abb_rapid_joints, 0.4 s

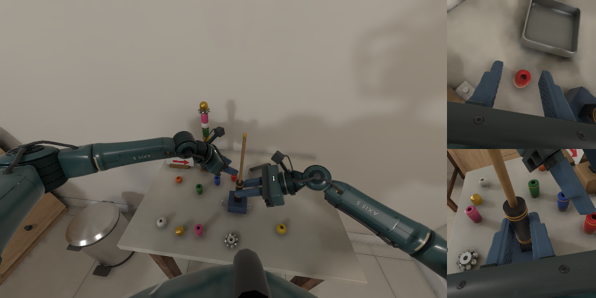R joints 40 40 -58 104 -76 45 -56, 426 -4 89, 4 91 -42, 100 -4 0, 20. L joints 71 38 -88 97 -106 38 0, 533 33 71, 35 -61 -71, -86 -51 0, 46. Torso joints 313. Base. Camera 113 10 510, 76 9 -65, 12 -99 0
T_ROB_R: MoveAbsJ [40.3,40.3,-57.6,103.6,-76.4,45.5,-56.1], vmax, fine, tool0;
T_ROB_R: g_MoveTo 20.4;
T_ROB_L: MoveAbsJ [71.0,38.2,-88.0,96.9,-105.8,37.6,-0.2], vmax, fine, tool0;
T_ROB_L: g_MoveTo 45.8;
Set_torso [313.1];
Set_base [0.0,0.0,0.0];

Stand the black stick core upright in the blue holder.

T_ROB_R: MoveAbsJ [38.8,39.7,-57.9,101.8,-76.4,44.9,-58.8], vmax, fine, tool0;
T_ROB_R: g_MoveTo 0.0;
T_ROB_L: MoveAbsJ [71.0,38.2,-88.0,96.8,-105.8,37.6,-0.3], vmax, fine, tool0;
Set_base [0.2,0.0,0.0];
